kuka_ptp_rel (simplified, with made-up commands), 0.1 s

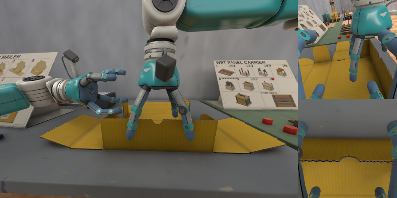R joints 100 32 -77 106 97 -85 50, 380 -21 65, 0 1 -100, 72 69 1, 126, tips 0 -72 123, 72 0 123, 0 73 123, -72 0 124. L joints 39 49 -34 107 -42 45 -127, 436 78 126, -2 -100 0, -81 2 58, 105, tips 0 59 123, 60 0 123, 0 -59 123, -53 0 125. Torso joints 317. Base. Head 0 12. Camera 171 0 160, 98 0 -21, 0 -100 0

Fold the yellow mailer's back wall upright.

R: PTP_REL {A1 -1.19, A2 -0.56, A3 -0.98, A4 0.11, A5 -1.59, A6 0.92, A7 0.38}
L: GRIP(105.5)
L: SET_ring({ring_x -1.5, ring_y 0.0, ring_z -1.0})
